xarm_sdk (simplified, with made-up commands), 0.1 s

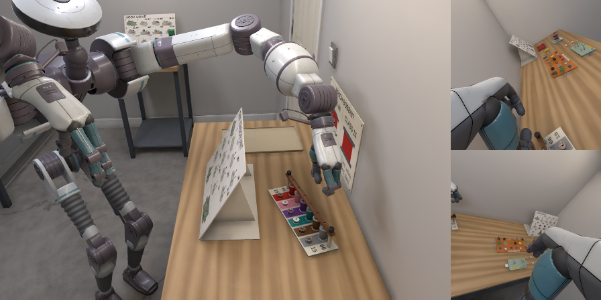R 636 -292 1269, 0 1 -100, 100 0 0, 119, tips 21 -14 152, 30 130 154, 6 130 155. L 919 217 1011, 6 -4 -100, -78 63 -7, 16, tips 24 -33 133, 25 -84 135, 8 -54 93. Base. Camera 1231 -547 1643, -56 64 -53, 77 64 -4
right.set_servo_cartesian([636.1, -291.6, 1268.7, 179.9, -0.3, 90.0])
right.set_gripper_position(850)
right.move_thumb(21.3, -13.6, 151.9)
right.move_index(30.0, 129.6, 153.6)
right.move_middle(5.7, 130.3, 154.5)
left.set_servo_cartesian([918.8, 216.7, 1011.0, -176.1, 0.3, -128.9])
left.set_gripper_position(115)
left.move_thumb(23.8, -32.8, 133.1)
left.move_index(25.4, -84.2, 135.2)
left.move_middle(8.3, -54.3, 92.7)
base.move(0.0, 0.0, 0.0)

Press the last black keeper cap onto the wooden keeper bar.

right.set_servo_cartesian([636.6, -291.6, 1269.4, 179.9, -0.3, 90.0])
right.move_index(30.0, 129.5, 153.6)
right.move_middle(5.7, 130.2, 154.5)
left.set_servo_cartesian([902.5, 215.9, 1033.0, -176.3, 0.0, -129.0])
left.set_gripper_position(119)
left.move_thumb(23.8, -32.7, 133.0)
left.move_index(25.9, -84.7, 135.1)
left.move_middle(8.0, -54.2, 92.7)
base.move(0.2, 0.0, 0.0)
